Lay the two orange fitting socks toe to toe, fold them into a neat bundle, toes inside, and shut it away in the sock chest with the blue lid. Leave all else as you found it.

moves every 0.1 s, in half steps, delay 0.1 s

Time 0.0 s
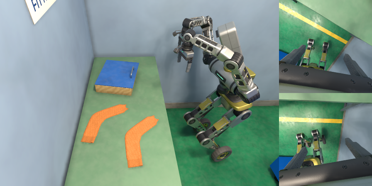C543 R591687572500600500471500596110e641650621 L578678506500600500471500596110e637644471

hold
B504500504
B513500516
B526501531
R496502496 L496502496 B538502546
B548502558
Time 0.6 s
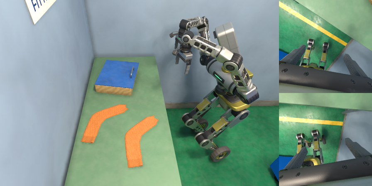C543 R578687562500600500463500593110e624650615 L570678494500600500463500593110e632644464

B555503567
L500500498 B560504571
B560504572
L502500498 B557504570
B551503563
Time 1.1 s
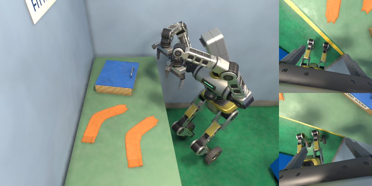C543 R543687522500600500441500580110e574650585 L553679455500600500440500580110e621644442

B543502553
B533501540
B521501525
L500498504
R502498504 B506500492
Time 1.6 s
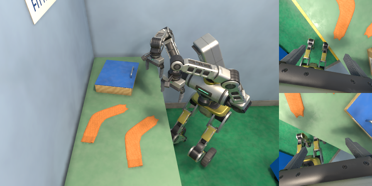C543 R529687499500600501431500572110e552650566 L548679433500600500431500572110e617644430

B512500476
R498502500 L496502500 B523499461
B532498448
R498500502 B539498438
B543498431
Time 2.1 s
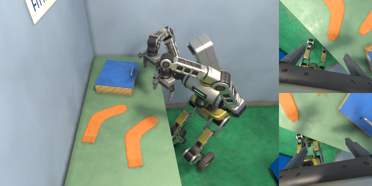C543 R522687507500600500442500582110e554650569 L530678440500600500442500582110e598644425

L498502500 B544497427
B544497427
R500502502 B542497430
B538498437
L502498500 B532498447
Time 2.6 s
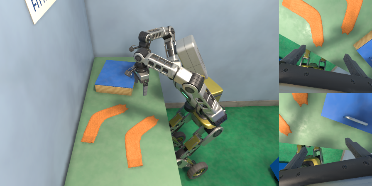C543 R512687520500600500463500593110e558650572 L504679452500600500463500593110e569644422

B524499459
B516499474
L502500498 B507500489
R500498498
hold
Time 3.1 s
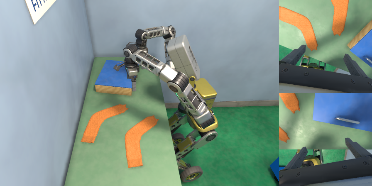C543 R508687526500600500474500596110e560650573 L493679460500600500473500596110e551644423

hold
hold
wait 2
B501500495
B504500481
B509500463
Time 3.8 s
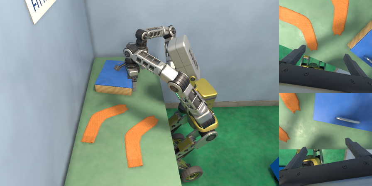C543 R509687527500600500474500597110e561650574 L493679460500600500474500597110e550644423

R500500502 B512499451
L498502502 B512499452
L500500502 B508500464
B504500484
R500500498
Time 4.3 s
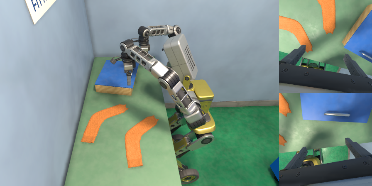C543 R513687538500600500489500599110e571650576 L487679475500600500489500599110e539644429

L500500498
hold
hold
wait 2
R500500502500502500500
R501500506498504500500
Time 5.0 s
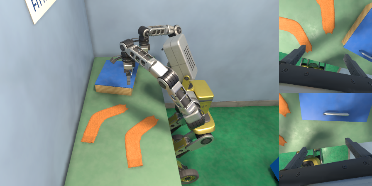C543 R512687538500600500489500599110e570650576 L487679474500600500489500599110e539644429

R503502512496510502500
R504502518496514504500
R506504523494518505500
R507506529492524503500
R508510533490528503500
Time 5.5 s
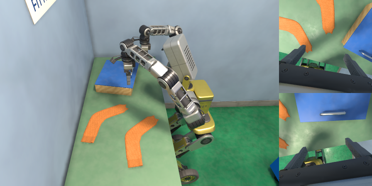C543 R513688542498600496501504600110e574655581 L487679474500600500489500599110e539644429

R508512533488530505500e519542532
R507516531486532503500e520550534
R507522531484534502500e516556535
R505526530484536502500e514562535
R503528524484536500500e508564533
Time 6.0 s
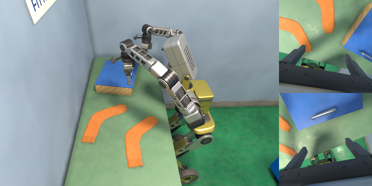C543 R515692551492599485530517594110e579669590 L487679474500600500489500599110e539644429

R500532516484534498500e501568532
R495534509482532498500e491570529
R492536501483530496500e481570526
R487536491485528495500e468568521
R482532484485526494500e460566518
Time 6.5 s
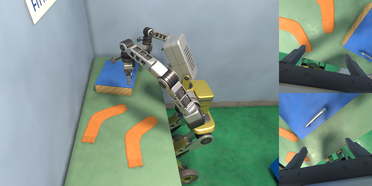C543 R514701553488596473556529577110e576687597 L487679474500600500489500599110e539644429

R481528474487522493500e451560513
R478524466491520495500e445550508
R478520460495520494500e436542505
R477514456498518496500e434528499
R477508454502516498500e433518493
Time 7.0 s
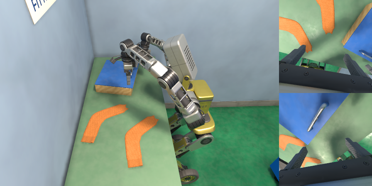C543 R509708545486594468572532562110e561699599 L487678474500600500489500599110e539644429

R479504454504514500500e432510487
R481500454506514501500e436498487 Le500498498
R483498454508516503500e442488482
R485492457511516505500e448478481
R488490461511514505500e452474481
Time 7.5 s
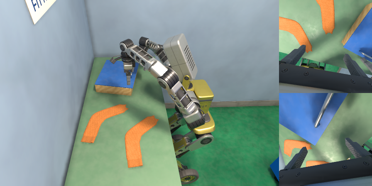C543 R504708533481595476580529553110e544698595 L487679474500600500489500599110e539644429

R488490467511514507500e460470480
R491490469511512509500e464470480
R493490475511512509500e470470481
R494490479509512509500e476470482
R496492482509510509500e482470484
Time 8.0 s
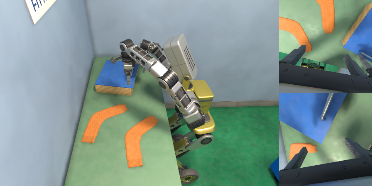C543 R501706525473595488584530546110e535690589 L487679474500600500489500599110e539644429

R497492486507508507500e487476487
R497494490505508506500e491482489
R497496494504506504500e493486493
R500496496502502504500
hold
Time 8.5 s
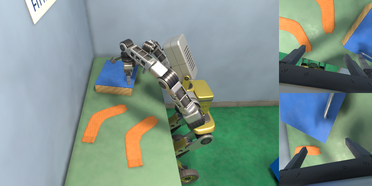C543 R500704522467594495585532542110e532686587 L487679474500600500489500599110e539644429

R500500500
hold
hold
R490512485502500496460 L482518482500502504460e490504477
R483522470501500494460 L464536462501504506460e481506456
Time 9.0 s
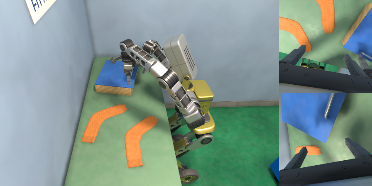C543 R500704521466594496585533542110e532685587 L487679474500600500489500599110e539644429

R476530458501500492460 L446552443501506508460
R475532456501500490460 L437560438499508512463
R473536451501500490500 L433566433499510514500
R470540445501502490500 L428568429501510514500e471524435
R468542441501500488500 L428570427501508514500e467532437
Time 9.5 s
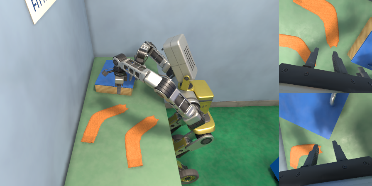C543 R493714508475597497588523542040e519684577 L470696456489599501497499600040e532648412

R466542441501500488500 L428570427499508514500e465542437
R466544441501500488500 L428568427499508514500
R465544439501500488500 L428568427499510514500e470548447
R465544439501500488500 L428568429499510514500e470552449
R466542441501500488500 L428570429501508514500e473554457
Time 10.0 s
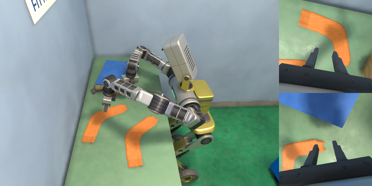C543 R483725492487599499590512542040e507686562 L450714437477597502505499600040e524661397

R468540443501500488500 L428568427501508514500e476560458
R470538447501500490500 L430568427499508514500e476564462
R473534453501500492500 L433564433499508512500e479558474
R477532458501500492500 L439558438499508512500
R480526462501500492500 L448548449499506510500
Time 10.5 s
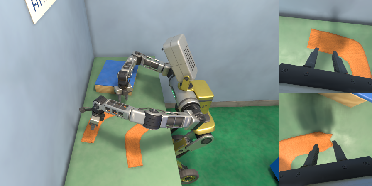C543 R476735479497600500591503542040e499690547 L432732419466594505513500599040e518676389

R483522468499500494500 L460538460501504508500
R488512483 L478522478
R495504494500500500500
L500498500
hold
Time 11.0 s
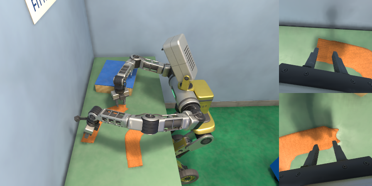C543 R473738474500600501591500542040e498692542 L427737413463593506515500599040e516681388

R500504502 L500504500
R503524506500498500500 L502524502
R503546508500494500500 L506546501
R503550506 L504550502
R502538504 L502540500
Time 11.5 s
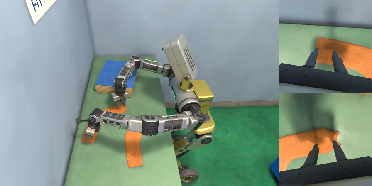C543 R474745476500600501590500544040e497694543 L428743413463593506515500599040e516683387

R500522502 L500522500
R500508500 L500508500
hold
hold
R500502500
R500504500 L500502500
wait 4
L500504500
hold
hold
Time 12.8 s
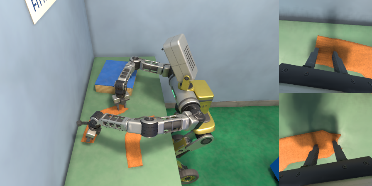C543 R474748476500600500590500544040e497697544 L428748414463593506515500599040e515685387

R491504495500500500490 L501504510500500500490
R483504492500500500490 L504506518500500500490
R481504492500500498490 L504506520500500500490
R485504494500500498490 L502506516500500500490
R489504495500500500490 L501506512500500500490
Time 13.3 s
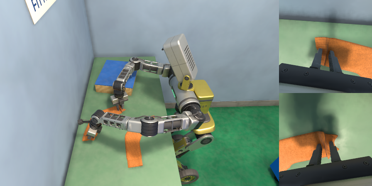C543 R471748474500600500590500544020e497697541 L428748417462593505514500599020e515685387

R494504497500500500490 L501506508500500498490
R498504500500500500494 L500506504500500498492
R498500500500500500495 L500500502500502500495
R498472500 L500472502
R500438500 L500438500
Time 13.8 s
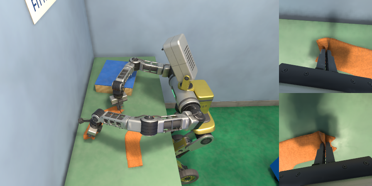C543 R470747474500600500590500544004e497696541 L429746418463593505515500599004e515684388

R502406500 L502406500
R506396495 L508396495500498498500e513454511
R522404484500498500500 L526402483502496496500e525448493
R541420472500494500500e507450475 L549416469501494494500
R555446464502490500500e512446477 L573446450501490490500
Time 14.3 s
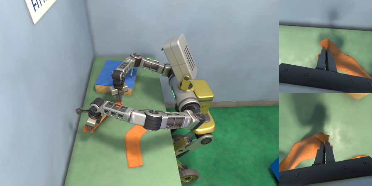C543 R475723471500600500589500546004e498684537 L434721414465593505512499599004e521672386

R560472459502486500500e510458477 L588474442498486484500
R562492457500484500500e506476479 L598496437500484482500
R564500457500486500500 L598506437500484484500e560498423
R566504455500486500500 L598508437500486484500e561510425
R567504453500486498500 L598508437500486484500
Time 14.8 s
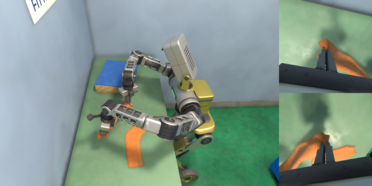C543 R491719459500600501582500557004e500677530 L459719398477597501499499600004e537667367

R566504455500486498500 L598506437498486484500
R564504457500488500500 L594506440499486486500
R556504462498488500500 L581506449501488486500
R545504471498490500500 L564506459501490488500e540526464
R525502485 L536504476
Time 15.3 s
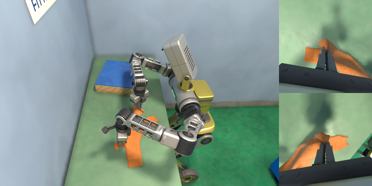C543 R507720449500600500575500566004e500675520 L481720384488599499488499599004e553672354

L513502491
R500500500500500498500
hold
hold
hold
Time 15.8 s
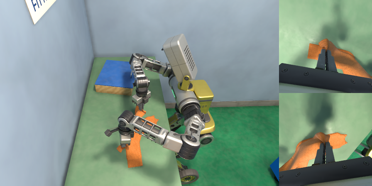C543 R508720448500600500575500566004e500675519 L483720383489599499487500599004e554673353

L498500500500498500500
hold
hold
hold
hold
hold
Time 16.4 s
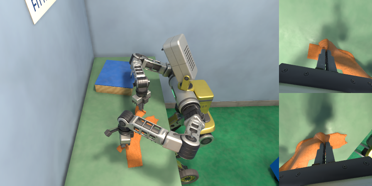C543 R508720448500600500575500566004e500675519 L483720383490599499486500599004e553673353

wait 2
R500504500 L502504500
R500526500500498500500 L504526500
R504548502500496500500 L508548499
R518556496 L519556494
R533550490 L533550488
R543546485 L543546485
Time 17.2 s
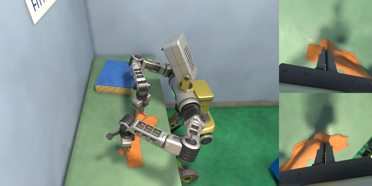C543 R510730448500600500574500567004e499680518 L486729382490599499486500599004e557678349

R544544483 L544544483e539542472
R541546486 L541546484e534544476
R535550488 L535550486e532536481
R523546492 L523546492
R514538495 L514538497
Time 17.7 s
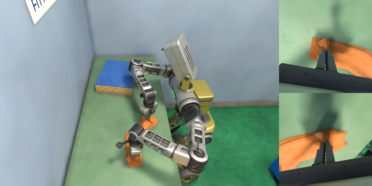C543 R520741445500600500574500567004e498684513 L495741379489599499486500599004e564686344

R506522497 L506522499
hold
L500500500
hold
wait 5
R500496502500500500540 L500498498500500500540
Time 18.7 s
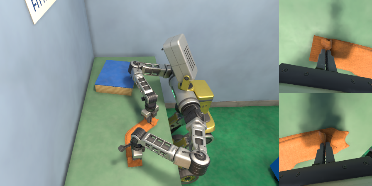C543 R522746444500600500574500567004e498686512 L497746378489599499486500599004e566688343

R502492504500500500540 L502494496500500500540
R507488505500500500531 L501488492500500500538
R509488507 L503486488
R507494507 L503494488
R507504507 L501506490
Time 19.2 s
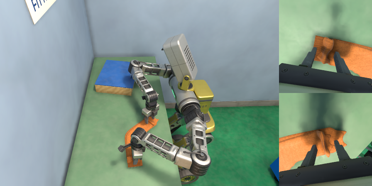C543 R523744445500600500574500567050e498685513 L498744377489599499486500599050e567689343

R504516504 L501516494
R502522502 L502522498
R500522500 L500522502
R500516500 L500516502
R500508500 L500508500
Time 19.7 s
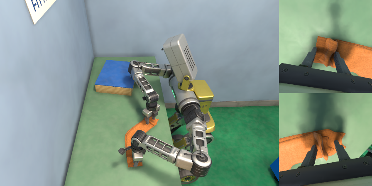C543 R524748446500600500574500567050e498687513 L498748375489599499486500599050e568690342

hold
hold
R500506500500500502500 L500506500502500500500
R500506500498500502500 L500508500504500500500
R500506500498500502500
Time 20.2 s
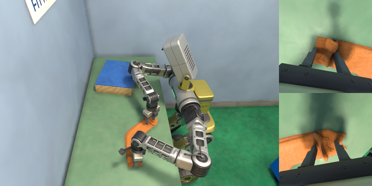C543 R524748446498600499574502567050e498686513 L498748375489599501487498599050e568691342

hold
hold
R491504491500500500460 L497506512500500500460
R482504484500500500460 L496506523500500500460
R480504484502500498460 L496506523500500500467
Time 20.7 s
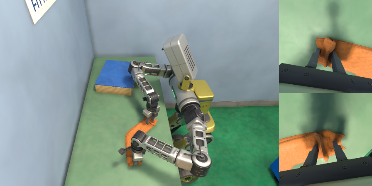C543 R522748444498600498574503567012e498686512 L497748378489599501487498599011e567690343

R487504489 L500506516
R491506493500500500500 L499506512
R496506496
R496504498
R496500496500498500500 L500506502
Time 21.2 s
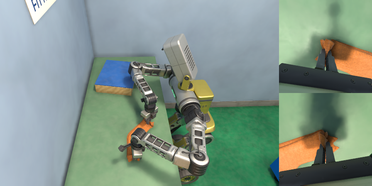C543 R520748442498600498574503567005e498687511 L497748380489599501487498599005e565689343

R491478487496492502500 L500504502
R483450476492484505500 L500502502
R476436462489478507500
R469438451489478509500 L500500500
R461452440489478509500 L500500500
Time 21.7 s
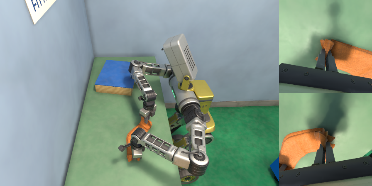C543 R515736435494599491564511576005e499683509 L497748380489599501487498599005e565689343

R457468432487478509500
R452488429487478507500
R452508427487476509500
R457530432487476509500
R464546441485476510500
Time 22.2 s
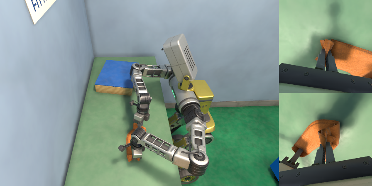C543 R503735417490597479545524586005e501686500 L497748380489599501486498599005e565689343

R474554459487478507500
R483552474489482507500
R493534489
R498512496
hold
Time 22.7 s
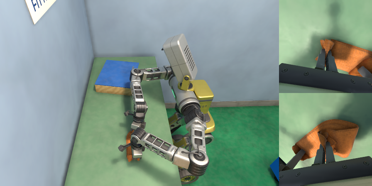C543 R499745410489595470533532589005e500693499 L497748380489599501487498599005e565689343

hold
hold
R500498500500498500529 L500500500
R500490502
R503468510
R504444522500502500500 L500494502
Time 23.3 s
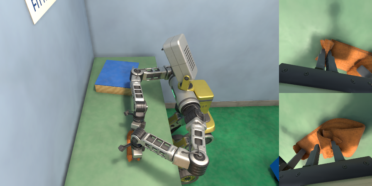C543 R499742411489595470532532589034e500691499 L497748380489599501487498599005e565689343

R500426538498506500500 L501472510496506500500
R492418555496512500500 L502448520490512501500e487468511
R478420575494522503500 L503432532484514502500
R465428590494530503500 L506430540484516502500
R460436599492534501500 L507436552484516502500
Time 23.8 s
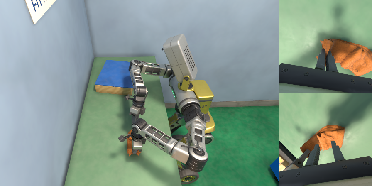C543 R497723425484593468543536583034e499683511 L498736385488599494494506600005e563684345

R458440601492536501500e506470600 L508444559484516502500
R457448605492536503500 L509456569484518502500
R457456607492534503500 L510470575484518500500
R458470613492532501500 L510486579482518500500e450446556
R458478615492532501500 L510502579482518502500e448450562
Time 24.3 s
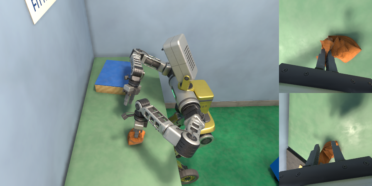C543 R485709452472590468565543563034e501677537 L500724403485597481510520597005e553671354

R460488617494530503500 L510522575482518502500e446462562
R460494619494530503500 L509540569484520502500e440476565
R460500619494530503500 L506556558484520502500e440488565
R462500619494530503500 L505562548484518502500
R464500614494528501500 L503560532486514501500
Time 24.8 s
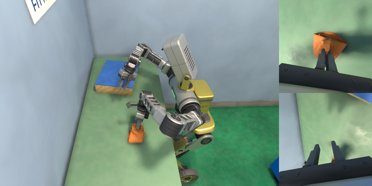C543 R474707487460587472580548537034e513683568 L502735422478592468526537589005e535662374

R467498606494526501500 L504550522490512501500
R471500590496522502500 L501530510494508501500
R477500571496518502500 L500512502
R486500542498510500500
R495500515500504500500
